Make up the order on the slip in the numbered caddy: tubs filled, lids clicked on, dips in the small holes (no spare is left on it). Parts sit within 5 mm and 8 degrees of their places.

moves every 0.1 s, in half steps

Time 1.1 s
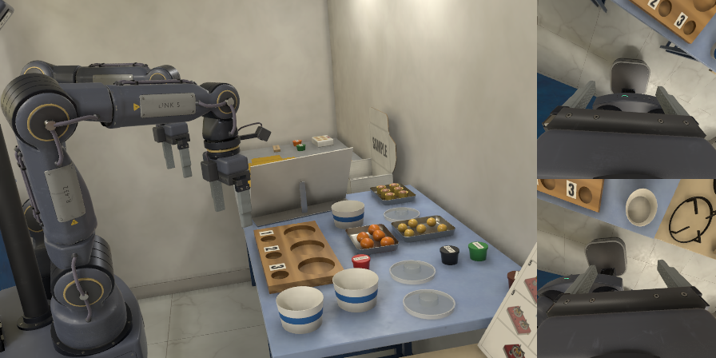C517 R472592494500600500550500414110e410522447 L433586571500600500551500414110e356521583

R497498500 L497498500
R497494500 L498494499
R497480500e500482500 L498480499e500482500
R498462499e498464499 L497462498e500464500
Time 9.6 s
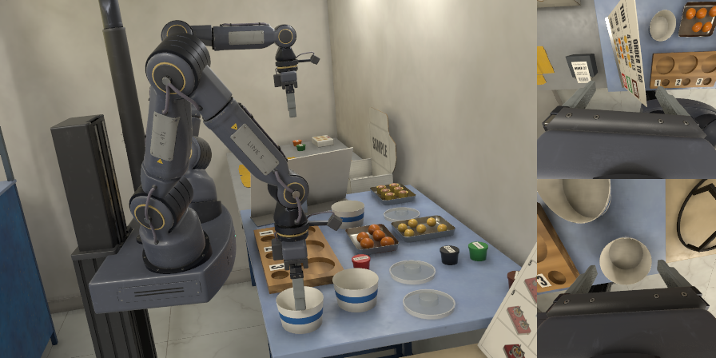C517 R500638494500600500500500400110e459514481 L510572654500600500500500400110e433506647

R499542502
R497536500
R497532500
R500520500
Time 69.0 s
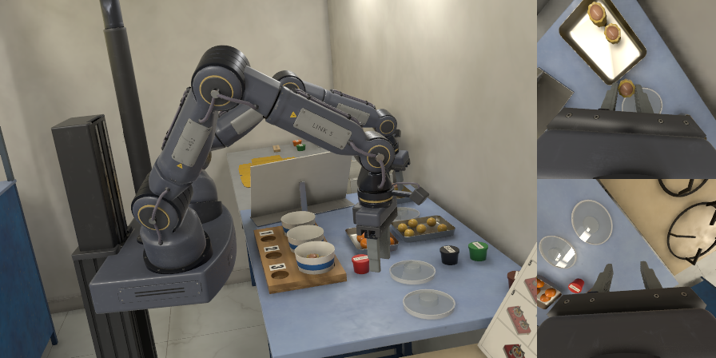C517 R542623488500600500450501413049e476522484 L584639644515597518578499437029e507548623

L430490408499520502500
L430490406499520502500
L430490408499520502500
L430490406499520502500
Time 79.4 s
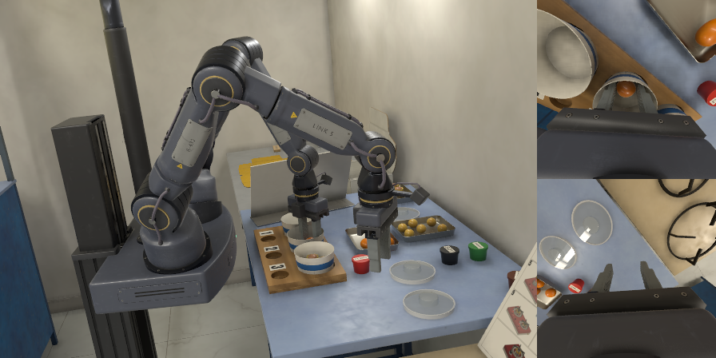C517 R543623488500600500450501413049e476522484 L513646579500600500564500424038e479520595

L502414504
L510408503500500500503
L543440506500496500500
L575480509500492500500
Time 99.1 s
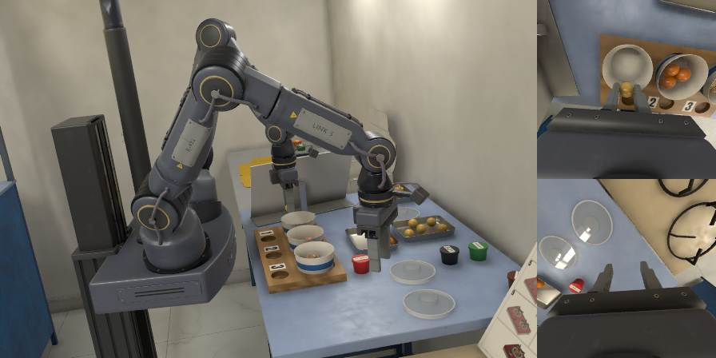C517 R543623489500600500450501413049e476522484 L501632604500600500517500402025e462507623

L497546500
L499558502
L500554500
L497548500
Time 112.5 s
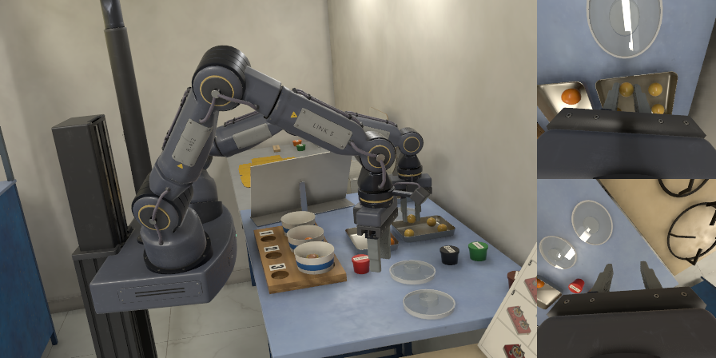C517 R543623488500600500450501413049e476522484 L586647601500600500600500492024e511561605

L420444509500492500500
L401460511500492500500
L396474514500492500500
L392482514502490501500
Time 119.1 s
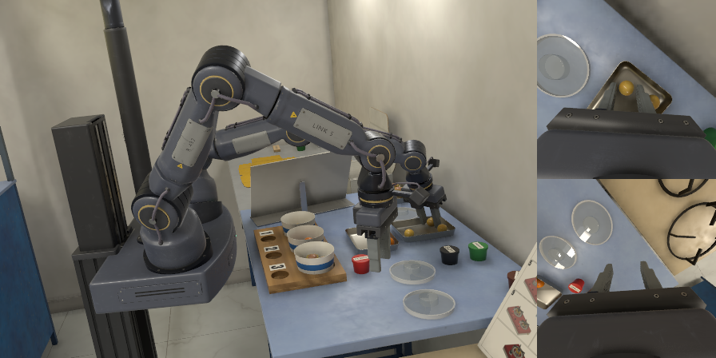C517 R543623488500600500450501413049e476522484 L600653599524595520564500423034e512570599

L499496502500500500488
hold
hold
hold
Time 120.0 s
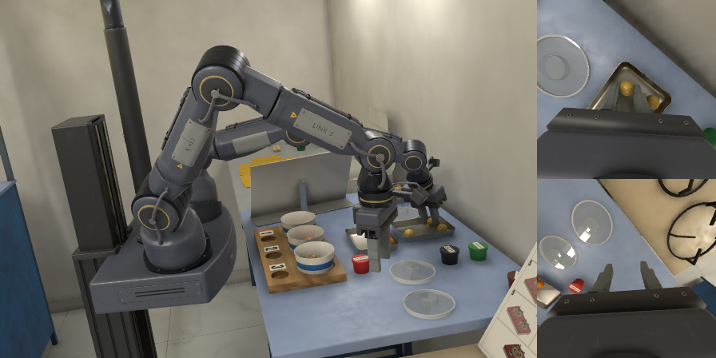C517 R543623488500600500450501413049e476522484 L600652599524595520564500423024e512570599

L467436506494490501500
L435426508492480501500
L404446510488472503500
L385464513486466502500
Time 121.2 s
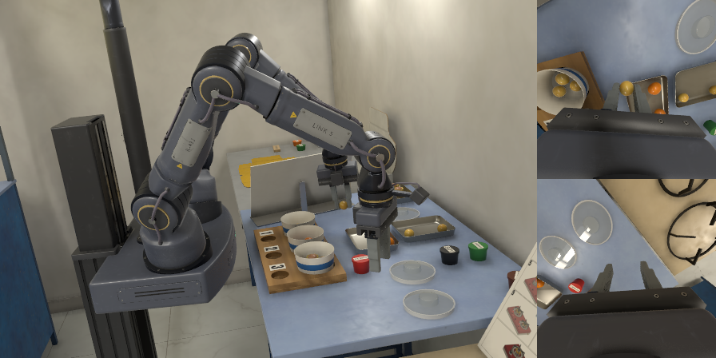C517 R543623488500600500450501413049e476522484 L536634605509599507598493483024e480519603

L378488516490462507500
L378488516491462509500
L384490515491464509500
L401492511494470508500
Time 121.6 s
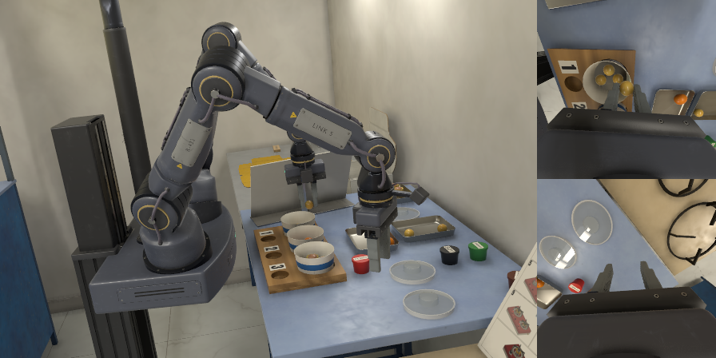C517 R543623488500600500450501413049e476522484 L512632608503600501600497509024e467510608

L424494510495476507500
L457496506497486505500
hold
hold
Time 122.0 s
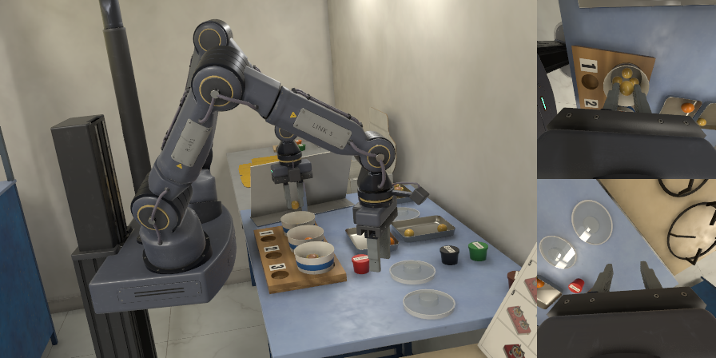C517 R543623488500600500450501413049e476522484 L505632609500600500598500518024e462507610

hold
L503508482
L507516466503502500500
L507522456
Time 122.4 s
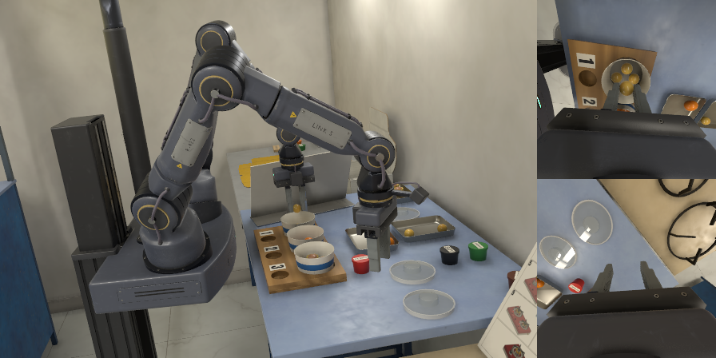C517 R543623489500600500450501413049e476522484 L506633605500600500599500517024e464509607

L506526460500500500500
L503536472
L502548487
L500548497
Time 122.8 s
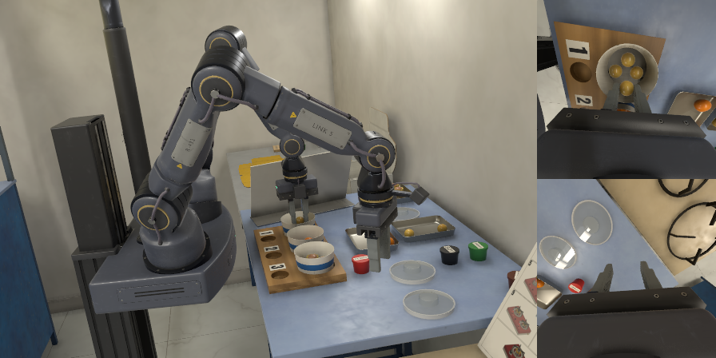C517 R543623488500600500450501413049e476522484 L507642599500600501598500517024e470513601

L499544502
L497536500
L497530500500500500507
L499518502
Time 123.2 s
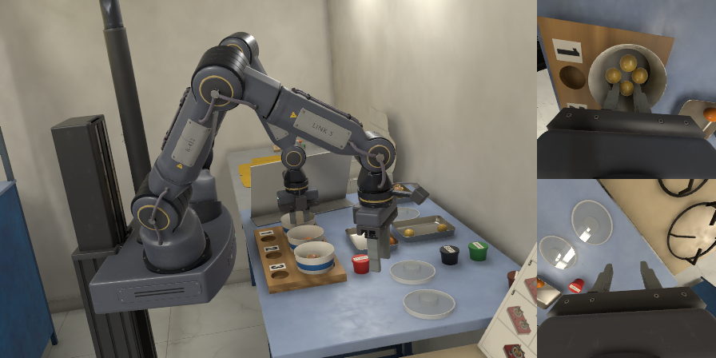C517 R543623488500600500450501413049e476522484 L507650599500600501599500517024e478518599

L499506502
hold
hold
hold
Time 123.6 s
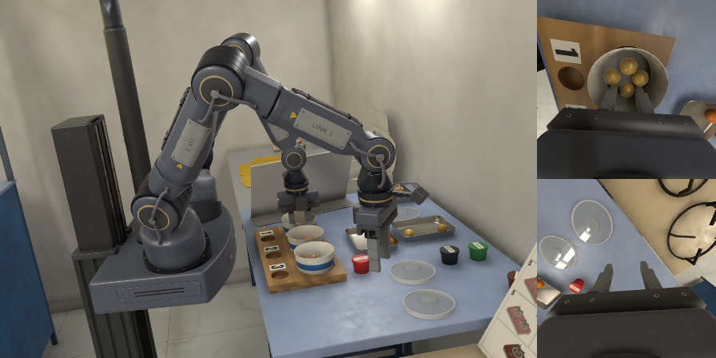C517 R543623488500600500450501413049e476522484 L507650599500600501599500517031e478518599

hold
hold
L497468500498500499500
L499434502
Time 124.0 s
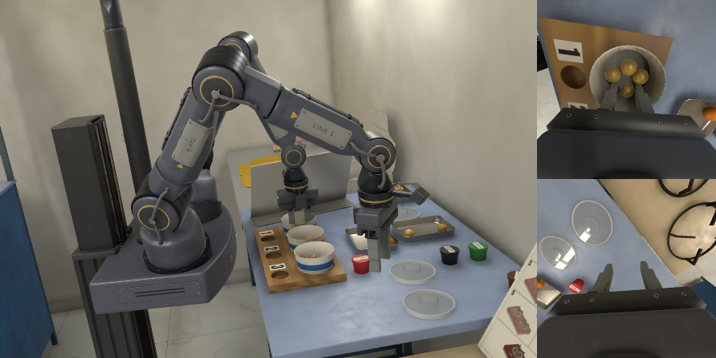C517 R543623488500600500450501413049e476522484 L507646599500600500599500517031e477517599

L503406502498502499500
L514408508500506500518
L549440518500518500500
L579480530500530500500
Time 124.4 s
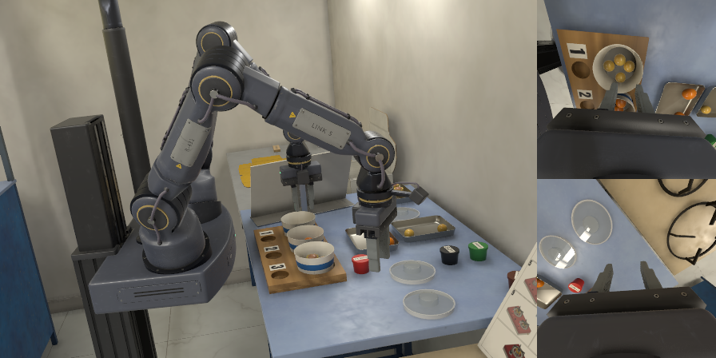C517 R542623488501600500450501413049e476522484 L513631601500600500600500509038e465509605

L598510535500538500500
L599516534500540500500
L598516535501538498500
L598514535501538498500
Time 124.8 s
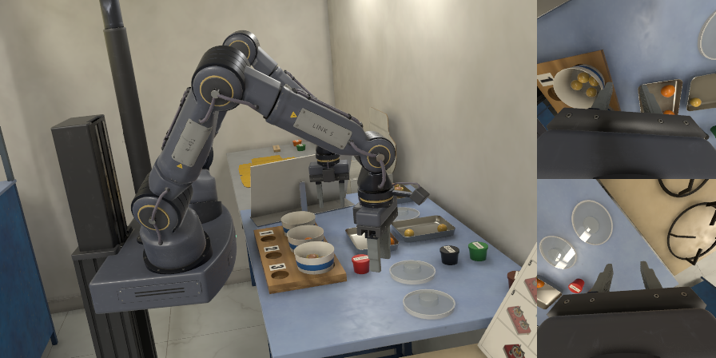C517 R543623488501600500450501413049e476522484 L534634608500600500598500482049e479517609

L596516534498538499500
L596516534498538499500
L599516537500538497500
L597514533501538498500
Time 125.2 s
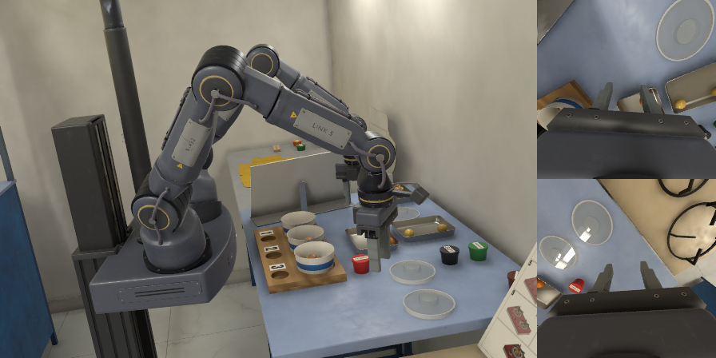C517 R543623489501600500450501413049e476522484 L554638615500600499590500456049e492527615

L597516533500538500500
L597516533500538500500
L598516535500538497500
L594514533500536497500
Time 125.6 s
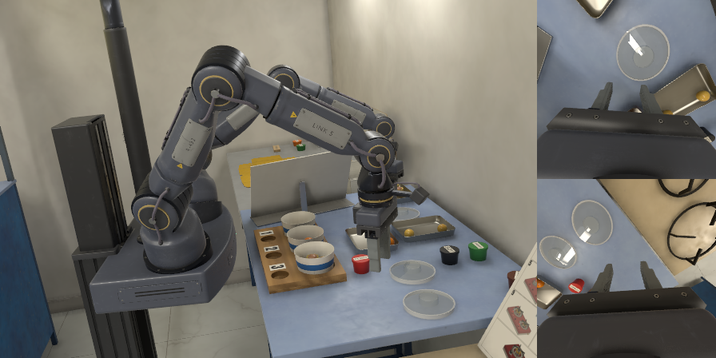C517 R543623489501600500450501413049e476522484 L574642622500600500575500433049e504543620

L579510527500530497500
L561508521501524498500
L533502512501514498500
hold
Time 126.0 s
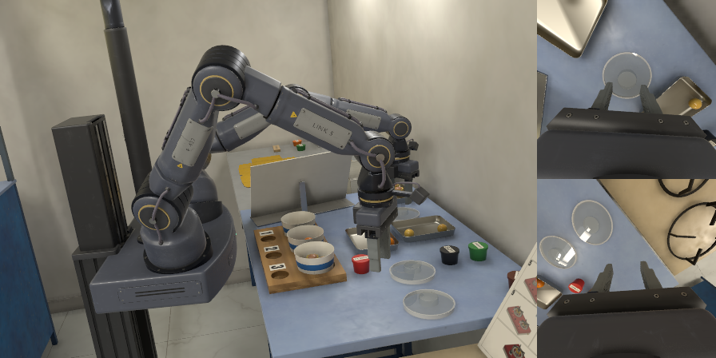C517 R543623489500600500450501413049e476522484 L585643626500600500564500423049e511557623

hold
hold
hold
hold
L499520502
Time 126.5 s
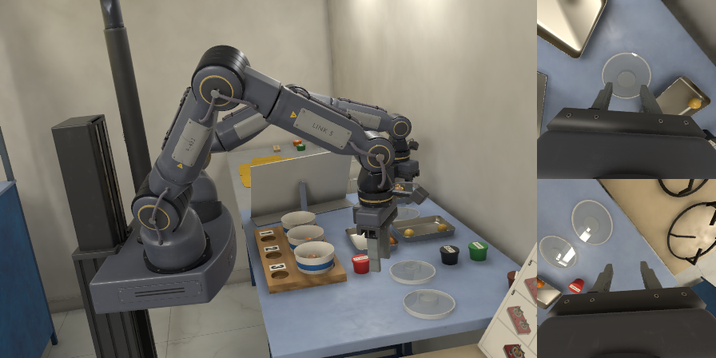C517 R543623489500600500450501413049e476522484 L585643626500600500564500423049e511557622

L500540503
L500548503
L500538503
L497522500
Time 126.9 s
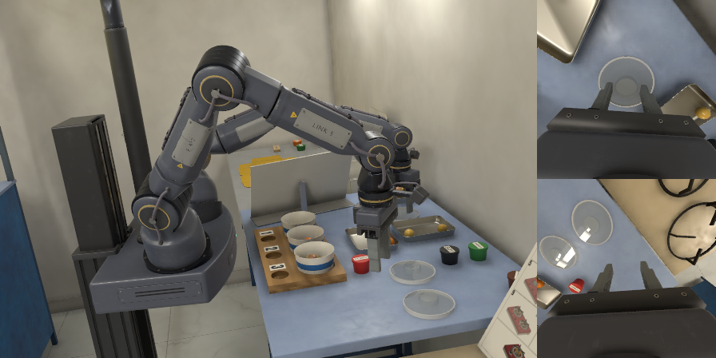C517 R543623489500600500450501413049e476522484 L585651626500600500564500423049e513562623

L497508500
hold
L497498500500500500496
hold
L497498500500500500496
hold
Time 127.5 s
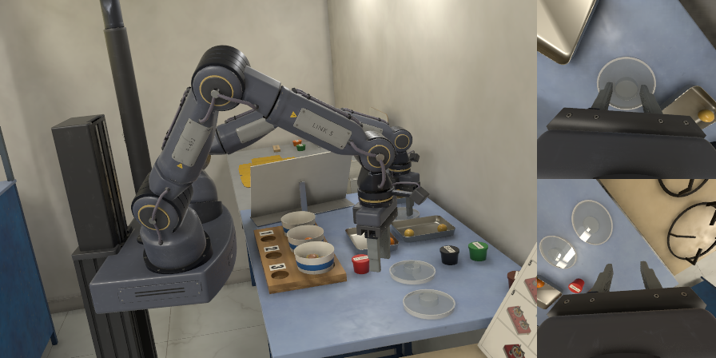C517 R543623489500600500450501413049e476522484 L585653626500600500564500423049e513563623

hold
L499498502500500500496
hold
L497500500500500500496
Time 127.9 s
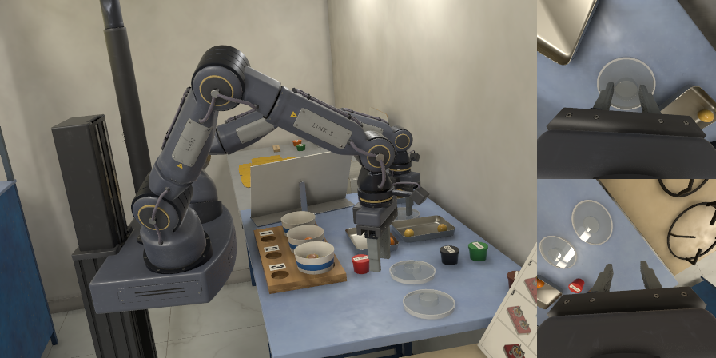C517 R543623489500600500450501413049e476522484 L586653626500600500564500423045e513563623

hold
hold
L497498500498500499496
hold
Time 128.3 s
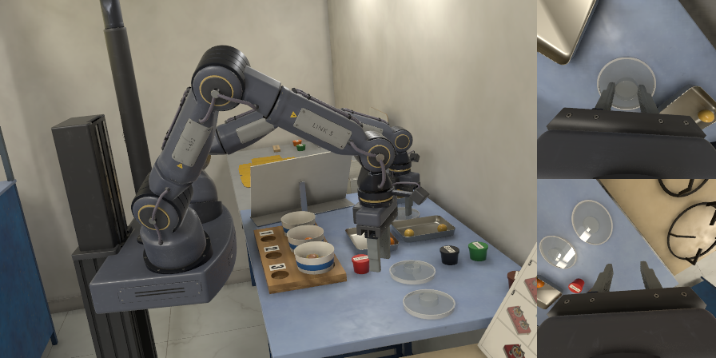C517 R543623489500600500450501413049e476522484 L585653626500600500564500423041e513563623

L497498500500500500496
hold
L497498500500500500505
hold
hold
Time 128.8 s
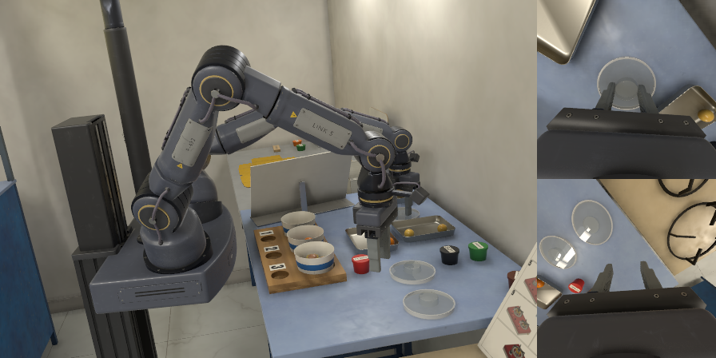C517 R543623489500600500450501413049e476522484 L585653626500600499564500423040e513563623

L480470498501498498500
L459442493
L430432482
L404448476
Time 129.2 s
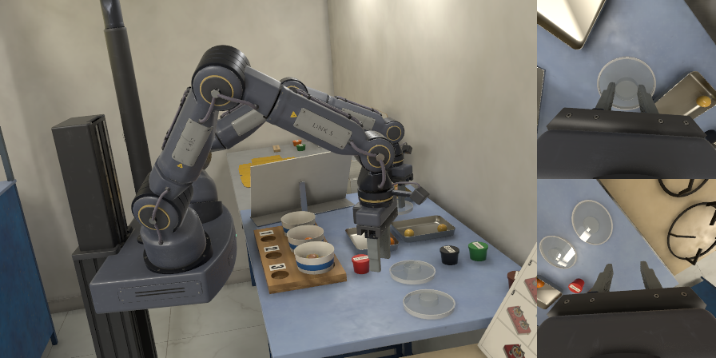C517 R543623489500600500450501413049e476522484 L578644624501600500565499424040e508549622

L388462471
L383468471
L383474471
L385476472
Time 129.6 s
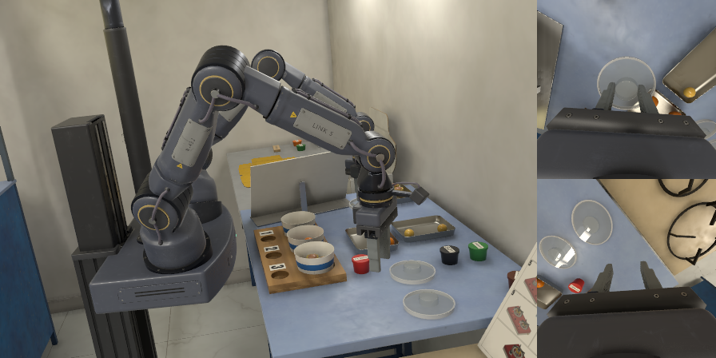C517 R543623488500600500450501413049e476522484 L556637618501600500565499424040e494529620

L385476472
L383476471
L383476471
L383476471
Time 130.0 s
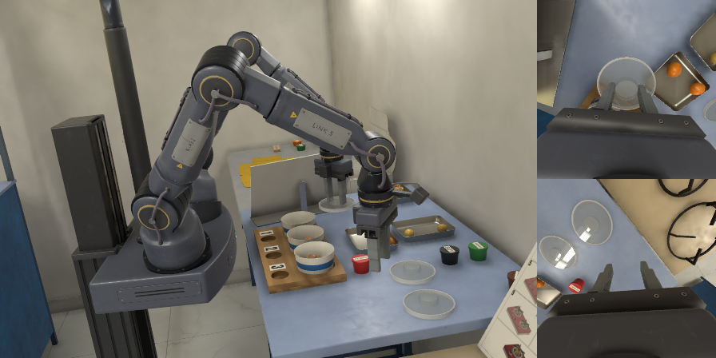C517 R543623488500600500450501413049e476522484 L532633612501600500565499424040e479516620

L385476472
L389476472
L404480476
L427484482
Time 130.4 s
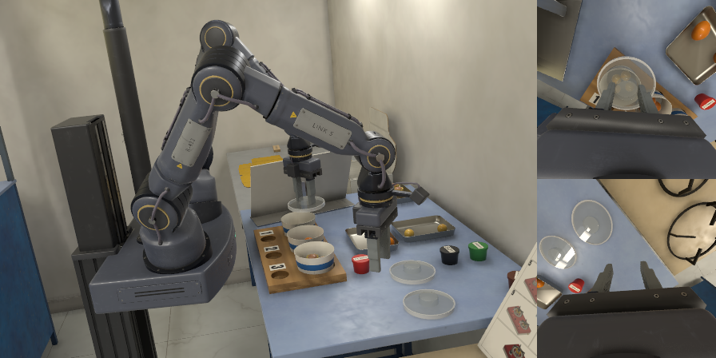C517 R542623488500600500450501413049e476522484 L510628606501600500565499424040e463508621

L460492491
L484496498
hold
hold
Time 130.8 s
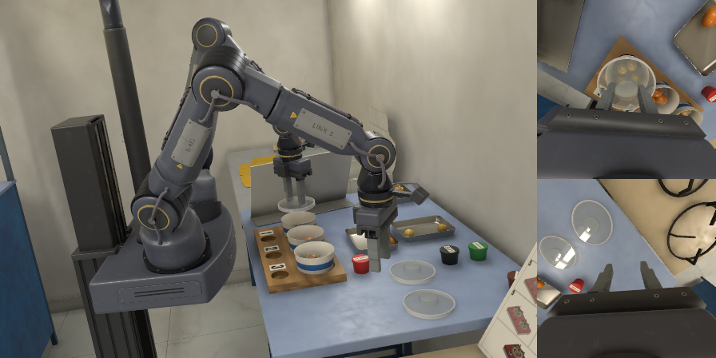C517 R543623488500600500450501413049e476522484 L506627605501600500565500424040e460506621

L498516499500502500500
L498532496
L498540499
L498538499
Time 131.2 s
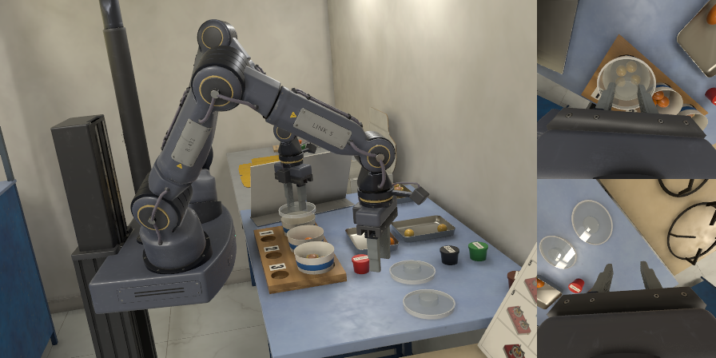C517 R543623488500600500450501413049e476522484 L506632604500600500564500423040e465508619

L497530500
L497522500500500500500
L499518502
L499518502
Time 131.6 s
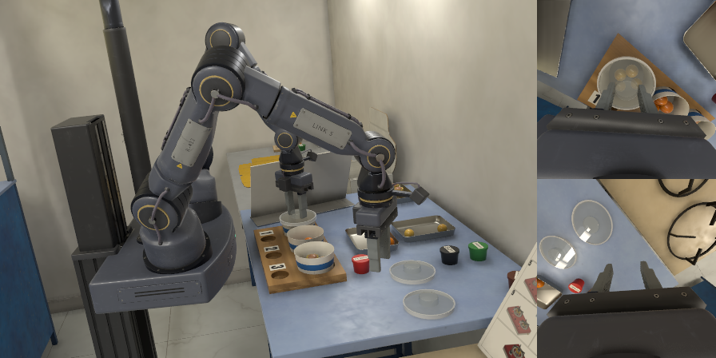C517 R543623488500600500450501413049e476522484 L506637604500600500564500423040e469510616

L497520500
L497526500
L497524500499500502500
hold
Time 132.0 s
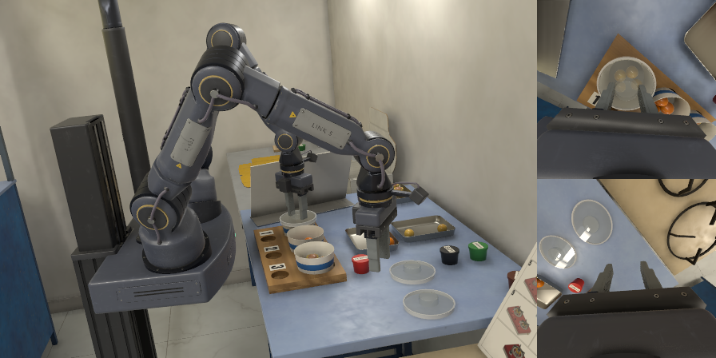C517 R542623488501600500450501413049e476522484 L506638604500600500564500423041e470511616

L497524500
hold
L497522500
L497514500
L497504500
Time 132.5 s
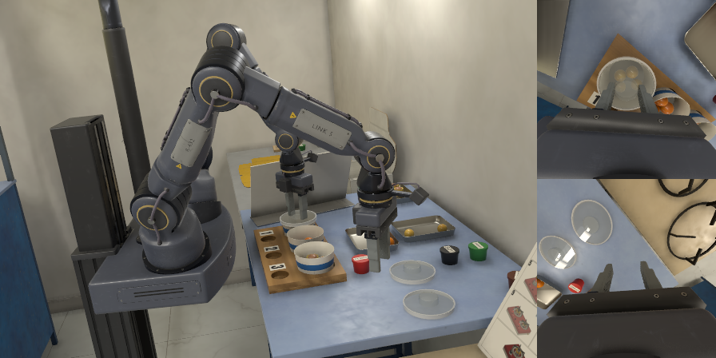C517 R542623488500600500450501413049e476522484 L506638604500600500564500423041e470511616

L497494500
L497486500
L497486500
hold
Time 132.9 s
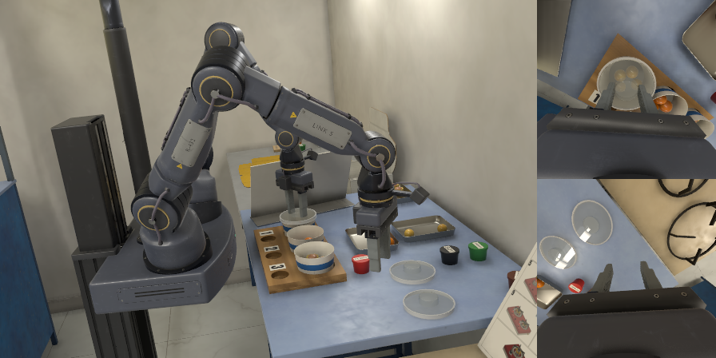C517 R543623488500600500450501413049e476522484 L506636604500600500564500423041e468510617

hold
hold
L497504500
L497510500501500498510
L497510500501500498508
